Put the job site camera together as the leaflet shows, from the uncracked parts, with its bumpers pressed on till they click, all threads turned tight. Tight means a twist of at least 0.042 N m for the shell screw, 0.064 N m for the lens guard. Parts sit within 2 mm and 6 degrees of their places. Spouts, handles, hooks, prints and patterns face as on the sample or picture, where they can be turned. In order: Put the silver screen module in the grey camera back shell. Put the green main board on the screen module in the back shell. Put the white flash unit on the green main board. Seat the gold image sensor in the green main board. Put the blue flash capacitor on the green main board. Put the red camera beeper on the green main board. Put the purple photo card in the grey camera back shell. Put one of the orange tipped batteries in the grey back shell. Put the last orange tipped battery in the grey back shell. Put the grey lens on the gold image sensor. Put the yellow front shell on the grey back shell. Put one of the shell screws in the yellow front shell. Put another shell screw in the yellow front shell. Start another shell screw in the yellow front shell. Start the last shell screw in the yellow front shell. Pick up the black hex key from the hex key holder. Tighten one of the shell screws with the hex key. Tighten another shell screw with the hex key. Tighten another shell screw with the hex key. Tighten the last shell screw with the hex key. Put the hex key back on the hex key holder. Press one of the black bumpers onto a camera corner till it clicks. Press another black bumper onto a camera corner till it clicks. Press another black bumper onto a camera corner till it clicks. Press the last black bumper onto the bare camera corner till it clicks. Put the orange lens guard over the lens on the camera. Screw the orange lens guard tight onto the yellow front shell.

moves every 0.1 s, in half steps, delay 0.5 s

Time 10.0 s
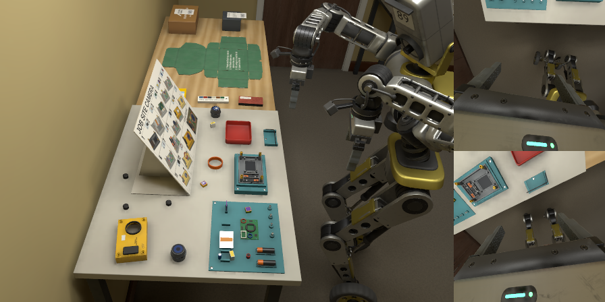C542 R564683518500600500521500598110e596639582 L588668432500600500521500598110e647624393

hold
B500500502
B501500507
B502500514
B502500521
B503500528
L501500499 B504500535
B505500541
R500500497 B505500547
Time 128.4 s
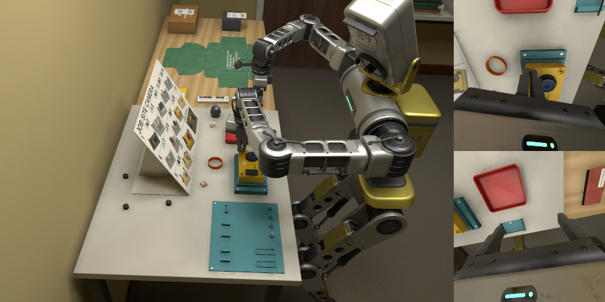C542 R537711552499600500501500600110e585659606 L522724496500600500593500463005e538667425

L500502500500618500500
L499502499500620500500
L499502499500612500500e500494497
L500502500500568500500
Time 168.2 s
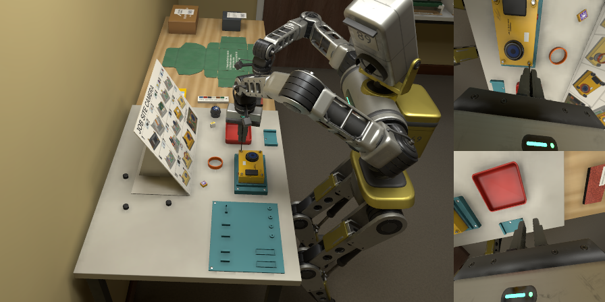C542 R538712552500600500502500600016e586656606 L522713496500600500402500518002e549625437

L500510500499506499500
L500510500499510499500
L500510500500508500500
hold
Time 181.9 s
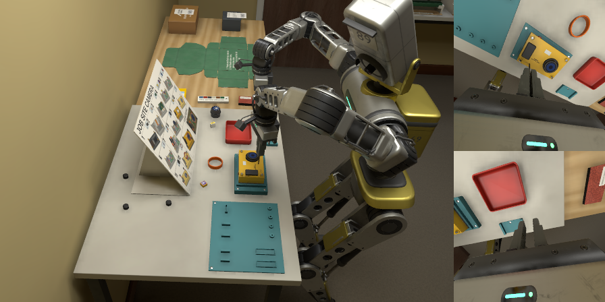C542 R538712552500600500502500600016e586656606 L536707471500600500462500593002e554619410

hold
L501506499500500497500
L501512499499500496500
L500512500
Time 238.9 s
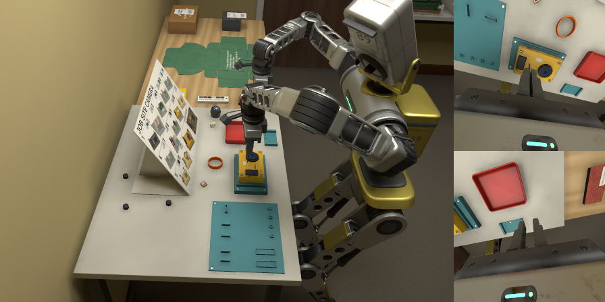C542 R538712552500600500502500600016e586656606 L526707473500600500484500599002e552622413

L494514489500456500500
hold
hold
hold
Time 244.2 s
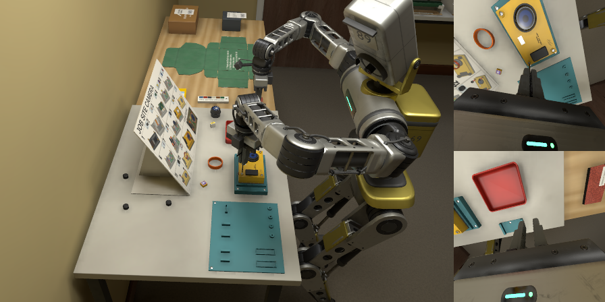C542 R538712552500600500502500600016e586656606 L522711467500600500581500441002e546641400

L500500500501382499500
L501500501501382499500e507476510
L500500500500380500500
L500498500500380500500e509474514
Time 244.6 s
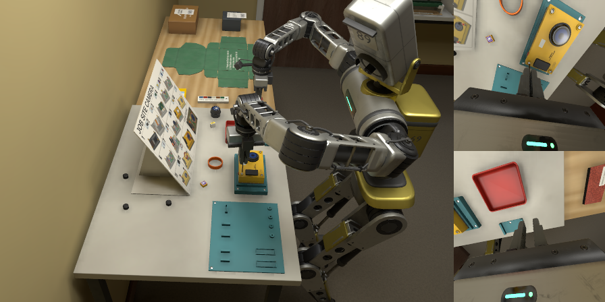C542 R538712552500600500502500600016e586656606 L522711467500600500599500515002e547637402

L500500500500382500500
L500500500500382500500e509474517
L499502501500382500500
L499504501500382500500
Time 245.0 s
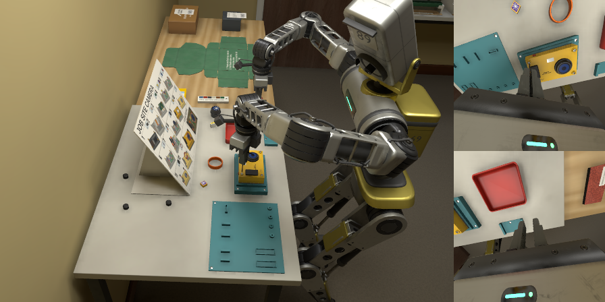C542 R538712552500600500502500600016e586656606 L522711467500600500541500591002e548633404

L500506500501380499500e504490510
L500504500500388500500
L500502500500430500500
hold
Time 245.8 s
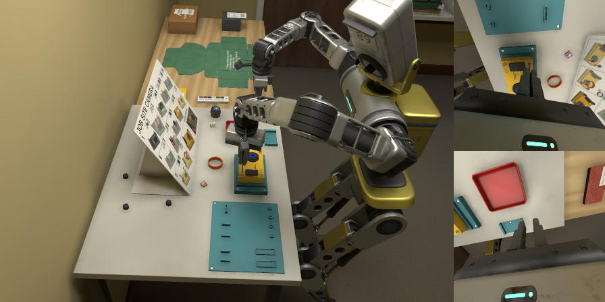C542 R538712552500600500502500600016e586656606 L522712467500600500402500521002e551624410

L500512500500506500500
L500506500500510500500
L500506500500508500500
hold
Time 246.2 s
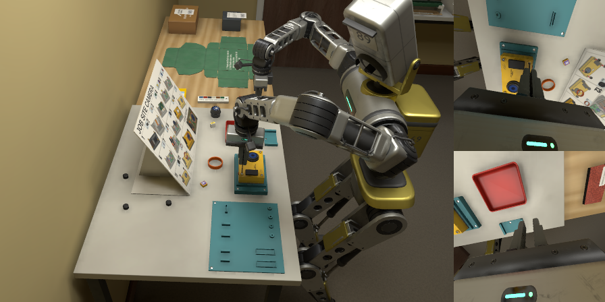C542 R538712552500600500502500600016e586656606 L522712467500600500401500511002e552623411

hold
L500506500500550500500
L500506500500598500500
L500506500501616499500e488528480
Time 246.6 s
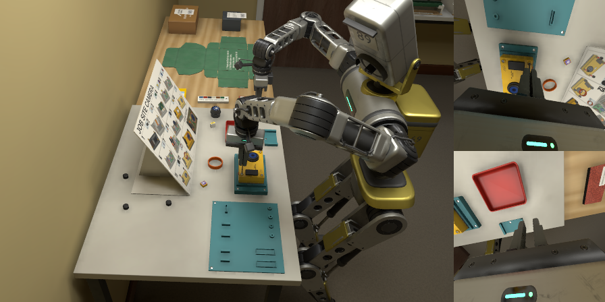C542 R538712552500600500502500600016e586656606 L522713467500600500401500515002e551624411

L500506500501618499500
L500506500500618500500
L500506500500620500500e493526485
L500506500501620499500
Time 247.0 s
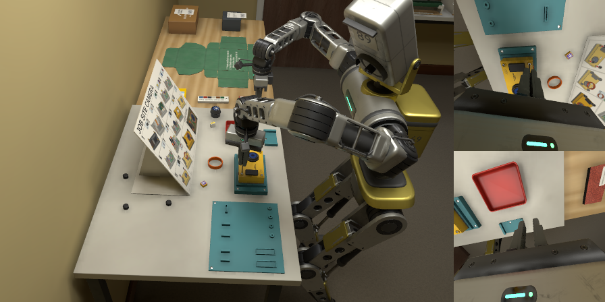C542 R538712552500600500502500600016e586656606 L522713467500600500405500530002e551625410

L500506500501618499500e494524486
L500506500500618500500
L500506500501620501500e496522490
L500506500501620499500
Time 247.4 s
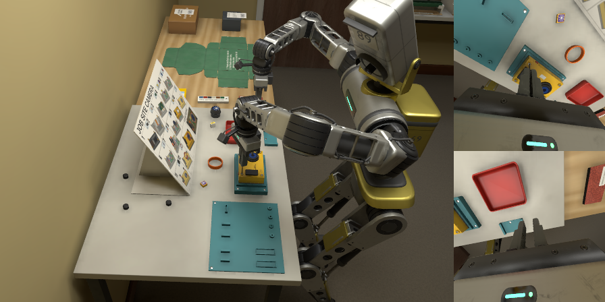C542 R538712552500600500502500600016e586656606 L522713467500600499472501596002e548631406

L500506500501618499500e494522492
L500506500500618500500
L500506500500618500500e496520493
L500506500500618500500
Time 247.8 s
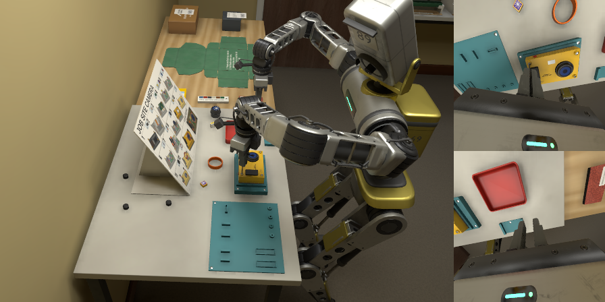C542 R538712552500600500502500600016e586656606 L522713467500600499556501583002e547636403

L500506500501620499500e497518494
L500506500501620499500
L500506500500618500500
L500506500500618500500e497514497
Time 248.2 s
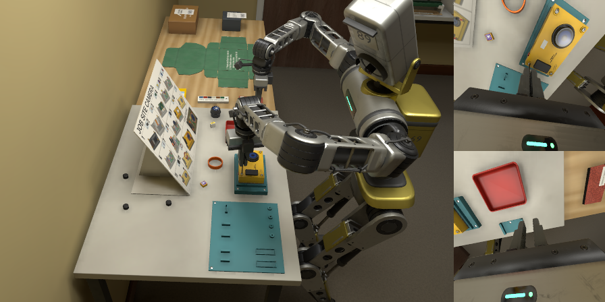C542 R538711552500600500502500600016e586656606 L522713467500600499600500509002e546640402

L501506499500618500500
L501506499500620500500
L501506499500620500500e497516497
L500504500499618499500
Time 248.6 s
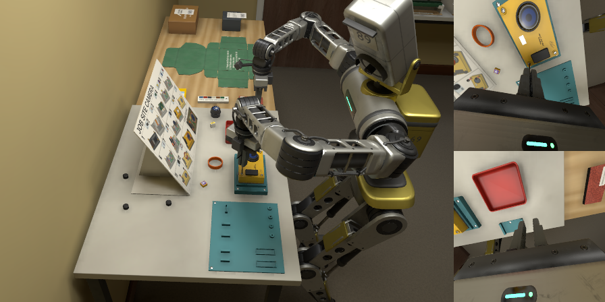C542 R538712552500600500502500600016e586656606 L522713467500600500578500437002e546643400

L500500500499602499500e499504501
L501492499500520500500
L501486499500432500500
L501488499500390500500e503484503
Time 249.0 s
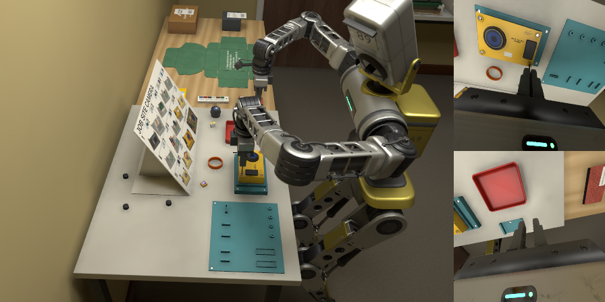C542 R538712552500600500502500600016e586656606 L522713467499600500489500401002e545647399

L500496500500382500500e503482503
L500498500500382500500
L500500500500382500500e503486503
L500500500501380499500
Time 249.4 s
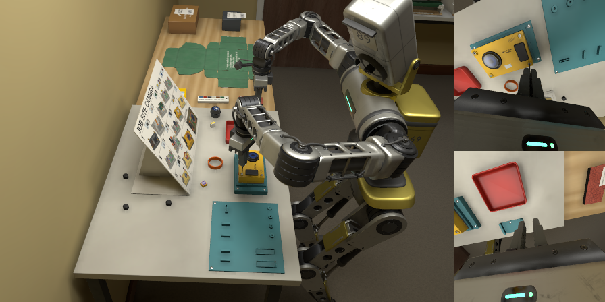C542 R538712552500600500502500600016e586656606 L522712467500600500453500411002e545647399

L500500500501380499500e504482504
L500500500500382500500
L500500500499382499500
L500500500499382499500e503482508
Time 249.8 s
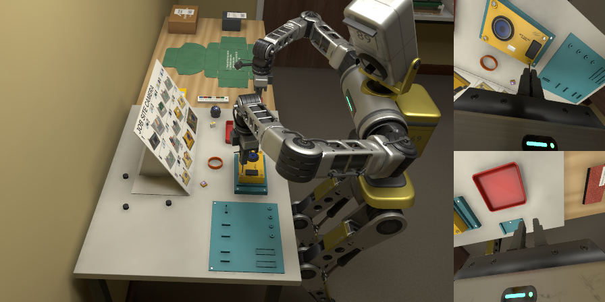C542 R538711552500600500502500600016e586656606 L522711467500600500539500408002e546644400

L500500500500380500500
L501500501500380500500e506478506
L501500501500382500500
L500500500500382500500e506478508
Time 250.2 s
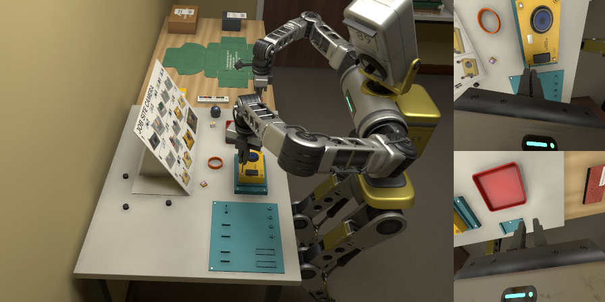C542 R538712552500600500502500600016e586656606 L522711467500600500596500472002e546641401

L500500500500382500500
L500500500500382500500e507476510
L500500500500380500500
L500500500500380500500e509474514
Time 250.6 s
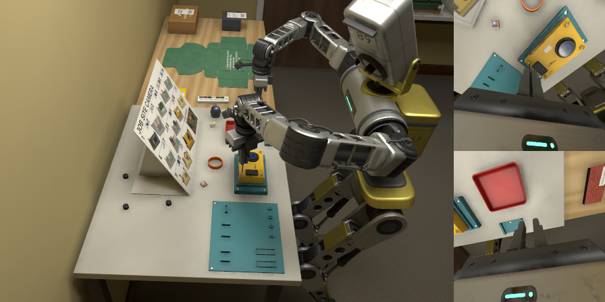C542 R538711552500600500502500600016e586656606 L522711467500600500581500558002e547637402

L499500501500382500500
L499502501500382500500e509474517
L500504500500382500500
L500504500500382500500e504490507
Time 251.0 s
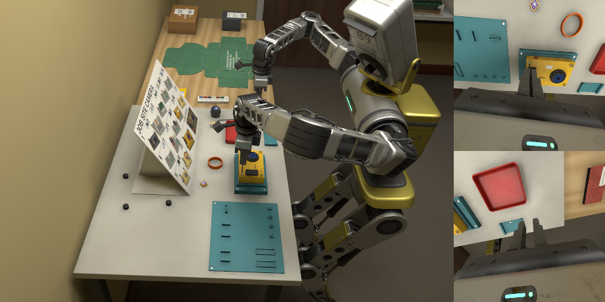C542 R538712552500600500502500600016e586656606 L522712467500600500517500598002e548632404

L500504500500390500500
L500502500500430500500
L500498500501474501500
L500500500
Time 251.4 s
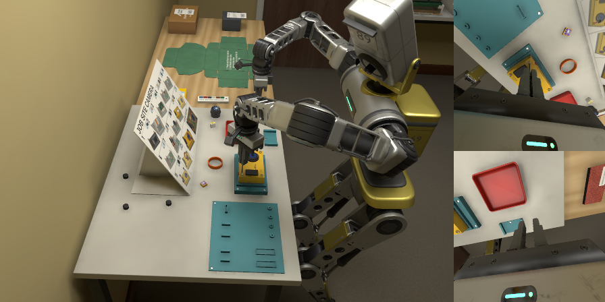C542 R538712552500600500502500600016e586656606 L522712467500600500426500567002e550627408

hold
hold
L500508500
L500514500500502500500
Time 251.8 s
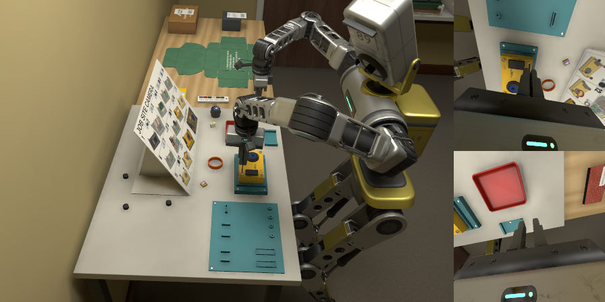C542 R538712552500600500502500600016e586656606 L522712467500600500401500511002e551624410

L500510500500506500500
L500512500500510500500
L500512500501508499500
hold
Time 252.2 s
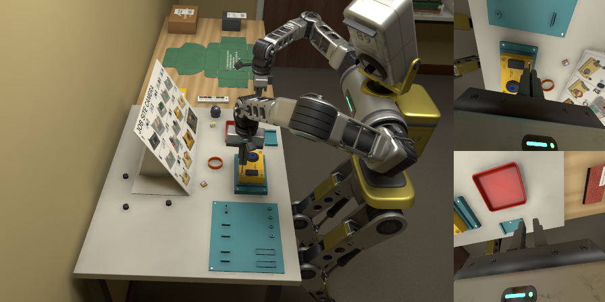C542 R538712552500600500502500600016e586656606 L522713467500600500400500509002e551624410

hold
L500504500500498500500
L500498500500494497500
L500496500
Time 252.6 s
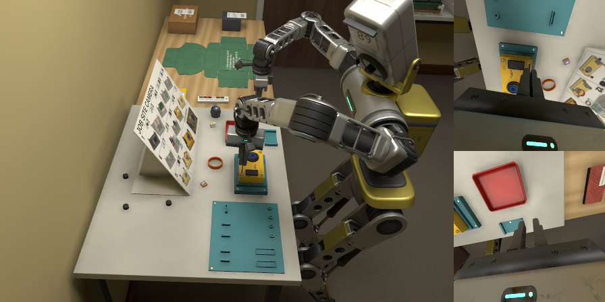C542 R538711552500600500502500600016e586656606 L522713467499600500401499514002e551625410

L500498500
L500506500
L500512500
L500510500500506500500
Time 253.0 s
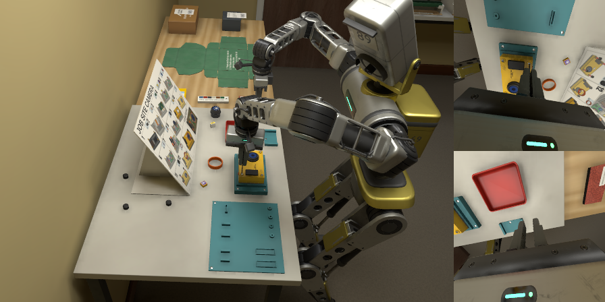C542 R538712552500600500502500600016e586656606 L522713467500600500401500513002e551625409

L500506500500510500500
L500506500500508500500
hold
hold
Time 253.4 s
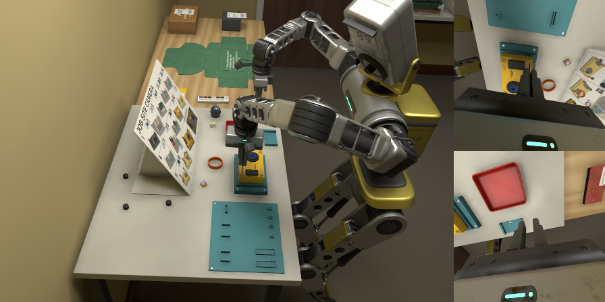C542 R538711552500600500502500600016e586656606 L522713467501600500401501512002e551625409

L500506500500550500500
L500508500500598500500e493520487
L500508500501616501500e491522486
L500506500501618501500e491526483
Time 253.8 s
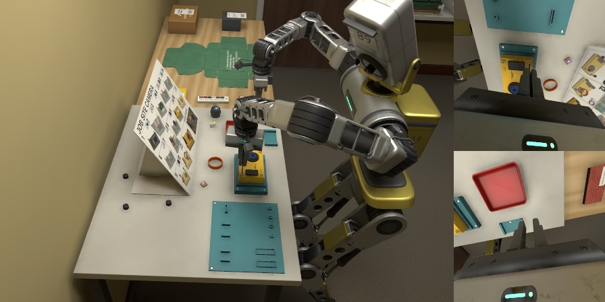C542 R538711552500600500502500600016e586656606 L522714467501600500401501516002e550626409

L500506500500620500500
L500506500500620500500
L500506500500618500500e493524487
L500506500500618500500
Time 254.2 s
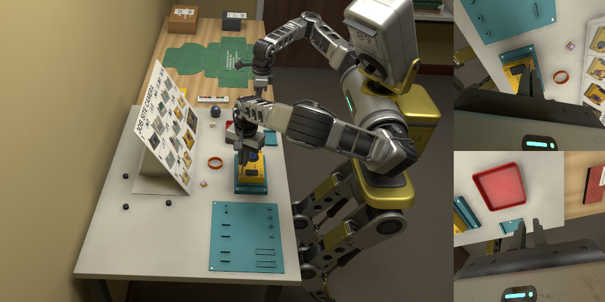C542 R538712552500600500502500600016e586656606 L522714467500600500419500559002e549628408

L500506500500618500500e494522492
L500506500501620499500
L500506500501620499500e496520490
L500506500500618500500
